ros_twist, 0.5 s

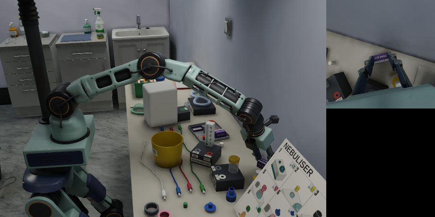R 767 -117 82, 38 27 -88, 58 -81 0, 48. Base. Camera 321 -1101 793, 6 90 -43, 100 -8 -2

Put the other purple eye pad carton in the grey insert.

twist: {linear: {x: -0.049, y: 0.101, z: 0.062}, angular: {x: -0.01, y: -0.01, z: 0.28}}
gripper: {position: 0.047}
cmd_vel: {linear: {x: 0.000, y: 0.000}, angular: {z: 0.000}}
